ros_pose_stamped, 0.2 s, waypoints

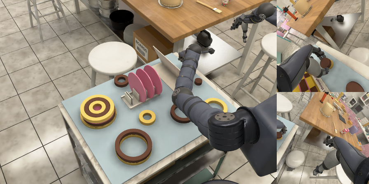R 660 -230 262, 0 0 -100, 100 0 0, 96, tips 15 -12 123, 21 106 124, 4 106 125, -13 107 122, -28 104 102. L 717 12 55, 0 0 -100, -98 20 0, 36, tips 16 -20 124, 24 -71 125, 7 -70 125, -10 -41 64, -21 -39 58. Base. Camera -323 652 1128, 64 -21 -74, -31 -95 0
right_pose: {position: {x: 0.6603, y: -0.2304, z: 0.2620}, orientation: {x: -0.707, y: -0.707, z: 0.000, w: 0.000}}
right_gripper: {position: 0.0960}
right_thumb: {thumb_x: 0.0150, thumb_y: -0.0120, thumb_z: 0.1231}
right_index: {index_x: 0.0211, index_y: 0.1056, index_z: 0.1242}
right_middle: {middle_x: 0.0040, middle_y: 0.1063, middle_z: 0.1253}
right_ring: {ring_x: -0.0125, ring_y: 0.1067, ring_z: 0.1216}
right_little: {little_x: -0.0281, little_y: 0.1044, little_z: 0.1022}
left_pose: {position: {x: 0.7171, y: 0.0119, z: 0.0555}, orientation: {x: 0.633, y: -0.774, z: -0.001, w: 0.001}}
left_gripper: {position: 0.0359}
left_thumb: {thumb_x: 0.0155, thumb_y: -0.0195, thumb_z: 0.1241}
left_index: {index_x: 0.0240, index_y: -0.0706, index_z: 0.1252}
left_middle: {middle_x: 0.0066, middle_y: -0.0702, middle_z: 0.1249}
left_ring: {ring_x: -0.0095, ring_y: -0.0406, ring_z: 0.0643}
left_little: {little_x: -0.0214, little_y: -0.0394, little_z: 0.0579}
base: {forward: 0.0000, left: 0.0000, turn_left: 0.000}

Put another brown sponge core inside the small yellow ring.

right_pose: {position: {x: 0.6602, y: -0.2302, z: 0.2622}, orientation: {x: -0.707, y: -0.707, z: 0.000, w: 0.000}}
right_thumb: {thumb_x: 0.0149, thumb_y: -0.0120, thumb_z: 0.1231}
left_pose: {position: {x: 0.7148, y: 0.0141, z: 0.0709}, orientation: {x: 0.633, y: -0.774, z: -0.001, w: 0.001}}
left_gripper: {position: 0.0209}
left_thumb: {thumb_x: 0.0149, thumb_y: -0.0249, thumb_z: 0.1238}
left_index: {index_x: 0.0238, index_y: -0.0676, index_z: 0.1246}
left_middle: {middle_x: 0.0066, middle_y: -0.0669, middle_z: 0.1247}
left_ring: {ring_x: -0.0100, ring_y: -0.0406, ring_z: 0.0615}
left_little: {little_x: -0.0214, little_y: -0.0394, little_z: 0.0560}
base: {forward: 0.0000, left: 0.0001, turn_left: 0.000}
